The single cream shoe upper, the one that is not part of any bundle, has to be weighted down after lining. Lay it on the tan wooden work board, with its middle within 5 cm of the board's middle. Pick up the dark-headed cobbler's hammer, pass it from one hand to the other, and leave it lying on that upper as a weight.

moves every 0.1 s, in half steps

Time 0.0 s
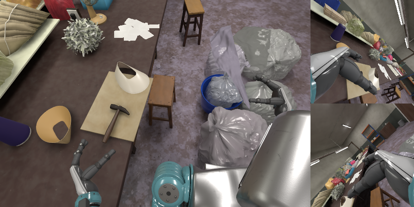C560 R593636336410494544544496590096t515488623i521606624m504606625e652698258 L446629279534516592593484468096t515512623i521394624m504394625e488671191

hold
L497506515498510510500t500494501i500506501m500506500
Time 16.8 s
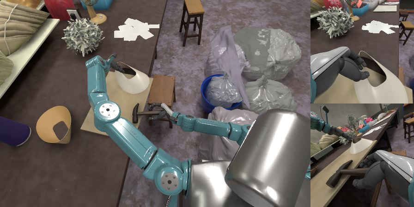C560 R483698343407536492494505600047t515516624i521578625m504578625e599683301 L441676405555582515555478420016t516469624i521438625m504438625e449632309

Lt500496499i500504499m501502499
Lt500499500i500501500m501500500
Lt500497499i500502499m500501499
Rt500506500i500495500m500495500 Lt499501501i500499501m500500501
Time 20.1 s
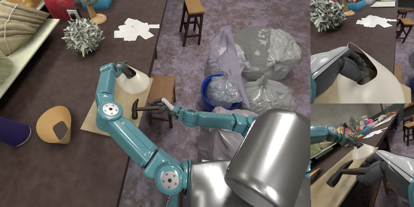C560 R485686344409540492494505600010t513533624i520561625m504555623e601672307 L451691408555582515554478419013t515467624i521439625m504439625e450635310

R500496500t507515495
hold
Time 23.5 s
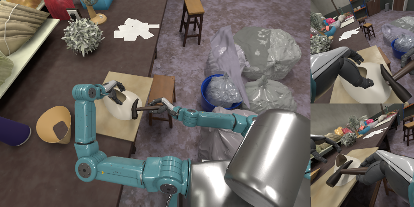C560 R485686344409540492494505600010t514533624i521561625m504556623e601672307 L449668354533594495494497400068t515495624i521411625m504412625e431660270

L537498479508546519500
Rt507514495m500499500 L538498476508546519500e499492498
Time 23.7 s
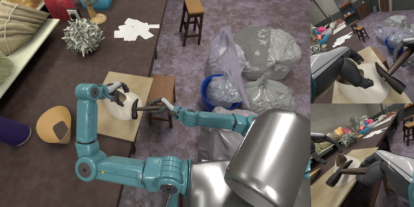C560 R485686344409540492494505600010t514533624i521561625m504556623e601672307 L453668351525597493478499402068t515495624i521411625m504412625e431659270

L538498476508548519500
L538500476508548519500
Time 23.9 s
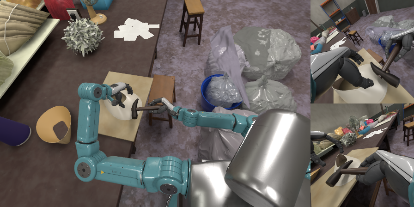C560 R484686343409540492493505600010t514533624i521561625m504555623e601671307 L457668349517598493461500408068t515495624i521411625m504412625e431658270

Rt507515495i499486494 L539500478508548519500
L538498476508548519500
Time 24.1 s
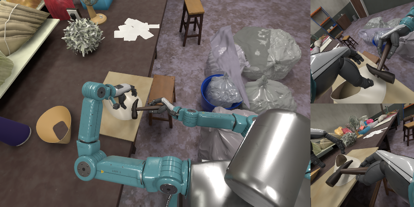C560 R484686344409540492494505600010t515533624i521560625m504555623e601672307 L460669346508599494446499416068t515495624i521411625m504412625e431658271

L538498476508548519500
Rt507517494i499485494 L533500477507544518500
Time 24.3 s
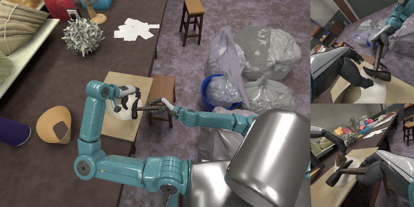C560 R485686344409540492494505600010t515533624i521560625m504555623e601671307 L464668344500600496432497427068t515495624i521411625m504412625e431657271

Rm500499500 L521500485503528510500
hold
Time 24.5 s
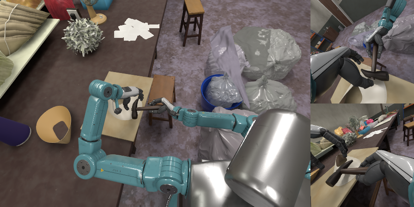C560 R485686344409540492494505600009t515533623i521560625m504555623e601671307 L466668343496600497426496433068t515495624i521411625m504412625e431656272

Ri499484494
hold
hold
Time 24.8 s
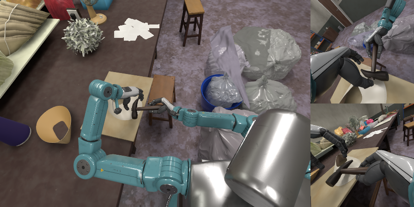C560 R485686344409540492494505600009t515533623i522561625m504554623e601671307 L465668343497600497426496433068t515495624i521411625m504412625e431656272

Rt507515495i498485494m500501500 L503524500499500498500
L503546500496498498500
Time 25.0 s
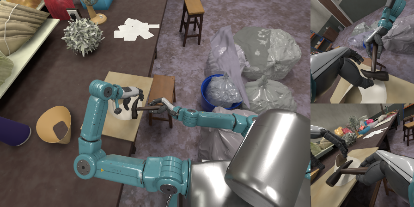C560 R485686344409540492494505600009t515533623i521561625m504554623e601671307 L466670343497600497426496433068t515495624i521411625m504412625e431657272

L503550500
Rt507514496i500486495 L500540500
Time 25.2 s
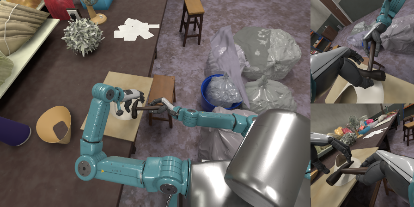C560 R484686344409540492494505600010t515533623i519561625m504555623e601671307 L466676343498600495427495432068t515495624i521411625m504412625e431659270

Rt506515495 L500534500500500500500
L500530500
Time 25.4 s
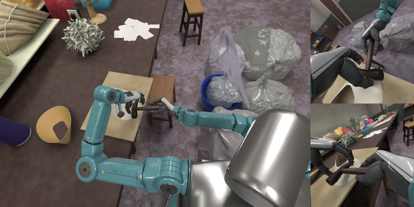C560 R485686344409540492494505600010t515533624i519561625m504555623e601671307 L466679343498600495427495432068t515495624i521411625m504412625e431661269

L502518499
hold
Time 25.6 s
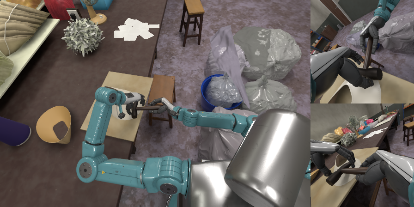C560 R485686344409540492494505600010t515533624i519561625m504555623e601671307 L466682343498600495427495432068t515495624i521411625m504412625e432662269

hold
L500500500
hold
Lt500494500i500505500m500505500
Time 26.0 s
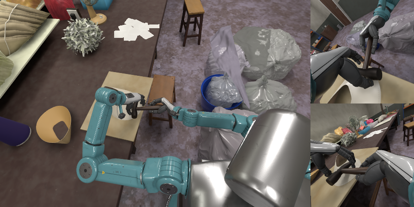C560 R485686344409540492494505600010t515533624i519561625m504555623e601671307 L466682343498600495427495432068t515495624i521411625m504412625e432662269

hold
Lt500494500i500505500m500505500
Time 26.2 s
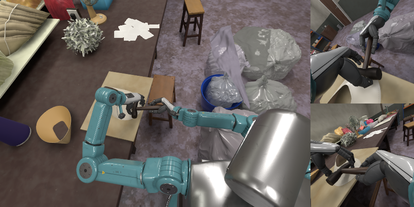C560 R485686344409540492494505600010t515533624i519561625m504555623e601671307 L466682343498600495427495432060t515491624i521416625m504416625e432662269

Lt500501500i500505500m500505500
R502498499500500503500 Li500505500m500505500
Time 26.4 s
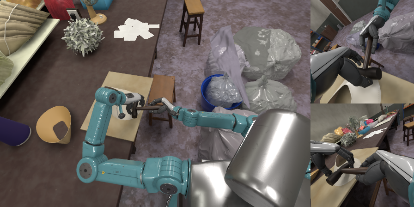C560 R485686344409540492494505600010t515533624i519561625m504555623e601672307 L466682343498600495427495432058t515492624i521418625m504418625e432662269

Li500505500m500505500
R500498500t505514495i501485494 Li500505500m500505500
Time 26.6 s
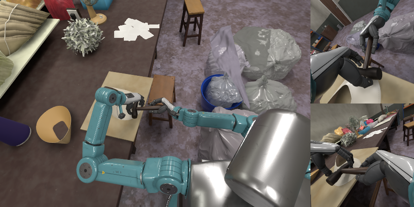C560 R485686344409540492494505600010t515533624i519561625m504555623e601672307 L466682343498600495427495432056t515492624i521421625m504421625e432662269

Li500505500m500505500
Li500505500m500505500
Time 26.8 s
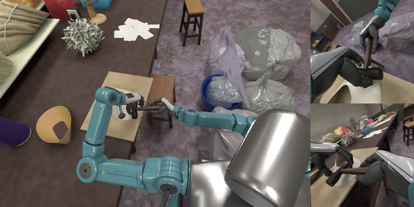C560 R485686344409540492494505600010t514533623i521560625m504555623e601672307 L466682343498600495427495432053t515493624i521424625m504425625e432662269

Li500505500m500505500
Rt505516495i499484494m500499500 Li500505500m500505500
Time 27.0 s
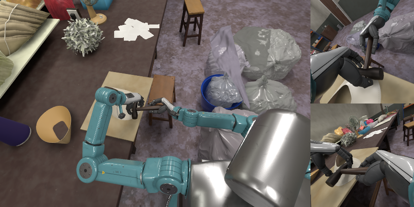C560 R485686344409540492494505600010t514533623i521560625m504555623e601672307 L466682343498600495427495432050t515493624i521427625m504428625e432662269

Rt505517495 Li500505500m500505500
Li500499500m500505500
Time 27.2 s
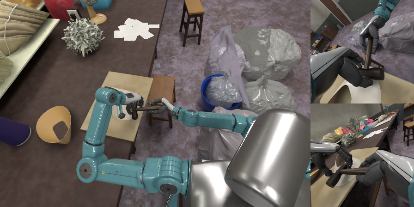C560 R484686343409540492493505600009t513533624i521560625m504554623e601672307 L466682343498600495427495432048t515493624i521429626m504430626e432662269

Rt506517495i499485494 Lt501494500i500503499m500502499
Rt507516495i499486494m500501500 Lt501481499i500510498m500504498
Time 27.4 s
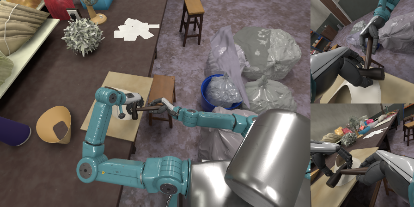C560 R484686343409540492493505600009t513533624i521560625m504554623e601672307 L466682343498600495427495432046t515491624i521430625m504431625e432662269

Rt507514496i499486495 Lt502470495i499518495m500508496
Ri500487495 Lt503469494i499519494m500510496
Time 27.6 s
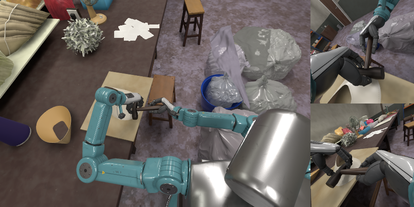C560 R485686344409540492493505600010t513533624i520560625m504555623e601672307 L466682343498600495427495432038t514486624i520434624m505431625e432662269

Rt507513496 Lt504468493i499519494m500515496
hold
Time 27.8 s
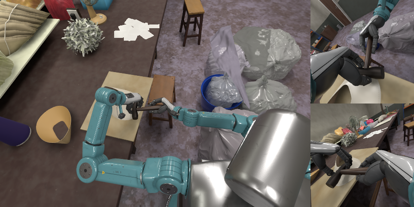C560 R485686344409540492493505600010t513532624i521560625m504555623e601672307 L466682343498600495427495432036t514486624i519436624m505432625e432662269

hold
Li501515495
R499498498500502500500t506510497i499490496
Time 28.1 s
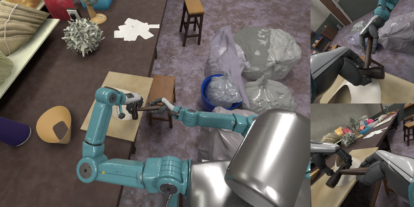C560 R485686344409540492493505600010t513532624i521560625m504555623e601672307 L466682343498600495427495432036t514486624i519437624m505433625e432662269

Rt502504499i500497499
Rt500499500i500501500
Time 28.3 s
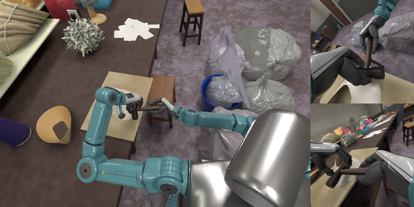C560 R485686344409540492494505600011t513532624i521560625m504555623e601672307 L466682343498600495427495432036t514486624i519437624m505433626e432662269

Rt500499500i500502500m500502500
Rt501498500i500502500m500503500
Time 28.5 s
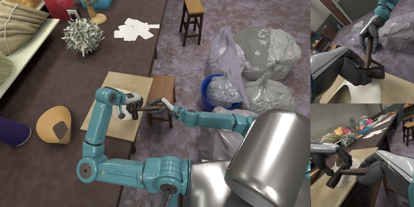C560 R485686343409540492494505600013t512530624i521562625m504555623e601672307 L466682343498600495427495432036t515486624i519437624m505433626e432662269

Rt501498500i500502500m500504500
Rt501495500i500505500m500508501
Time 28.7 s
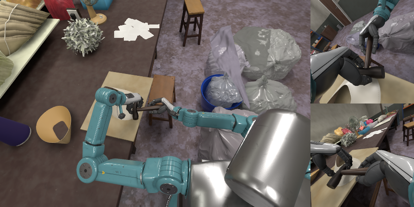C560 R484686343409540492494505600016t513529624i521564625m504558623e601672307 L466682343498600495427495432036t515486624i519436624m505433626e432662269

Rt502489500i500512500m500514502 L500496500
Rt502489500i500514500m500515502
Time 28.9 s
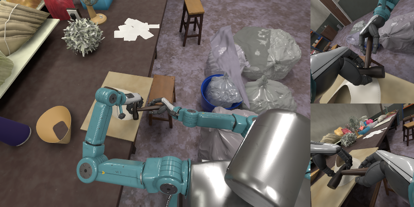C560 R484686343409540492494505600026t514525624i521568625m504564624e600672307 L466682343498600495427495432036t516485624i519436625m505433626e432662269

Ri500508500m500511501
Rm500506501
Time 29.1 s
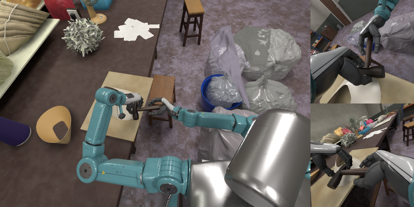C560 R484686343409540493494505600041t515519624i521577625m504574625e600672307 L466682343498600495427495432036t516485624i519436625m505433626e432662269

hold
Lt500469492
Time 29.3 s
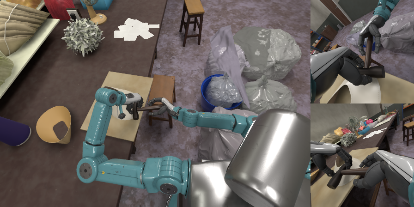C560 R484686343409540493494505600043t515518624i521576625m504576625e601672307 L466682343498600495427495432036t516485624i519436625m505433626e432662269

hold
hold
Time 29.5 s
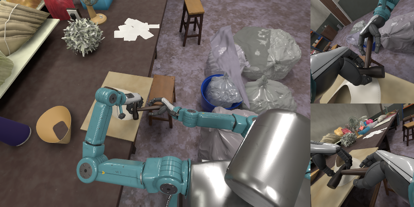C560 R485686343409540493494505600044t515517624i521576625m504576625e601672307 L466682343498600495427495432036t516485624i519436625m505432626e432662269

hold
R503498500
R515486503
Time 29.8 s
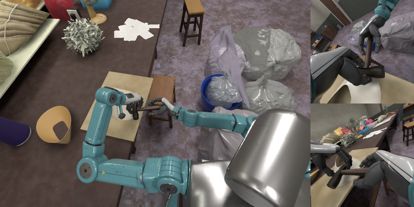C560 R485686344409540493494505600044t515517624i521576625m504576625e601672307 L466682343498600495427495432036t516485624i519436625m505432626e432662269

R531472505
R550472507e553470523
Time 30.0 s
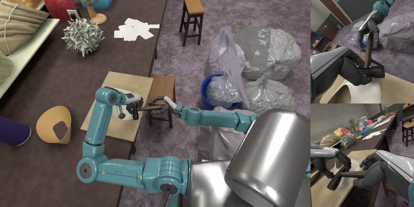C560 R489682344409540493494505600044t515517624i521576625m504576625e604671308 L466682343498600495427495432036t516485624i519436625m505432626e432662269

R566478507e572466526
R583486509e585478520 Lm499514494
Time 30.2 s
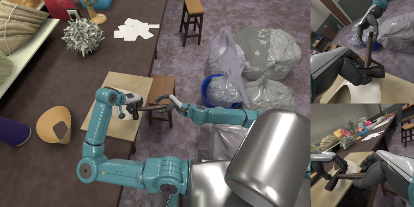C560 R496680345409540493494505600044t515517624i521576625m504576625e611667311 L466682343498600495427495432036t516485624i519436625m505432626e432662269

R593490511e593492511
R598492511e598502501
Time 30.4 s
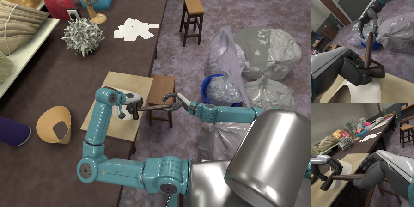C560 R507679346409540493495505600044t515517624i521576625m504576625e620666313 L466682343498600495427495432036t516485624i519436625m505433625e432662269

R600492510
R598488511
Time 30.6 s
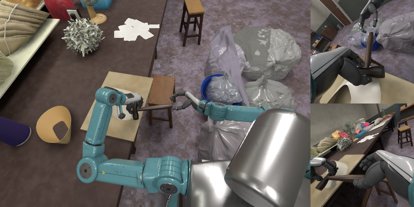C560 R517679348409540493495505600044t515517624i521576625m504576625e631667312 L466682343498600495427495432036t516485624i519436625m505433625e432662269

R590480511 Lt499469493
R556484505
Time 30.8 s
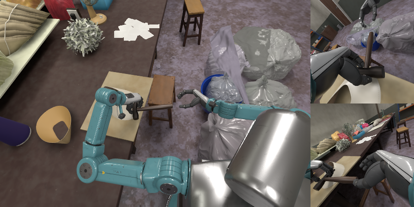C560 R526676349408540493495505600044t515517624i521576625m504576625e640665311 L466682343498600495427495432036t515485624i519436625m505433625e432662269

R520494502
hold
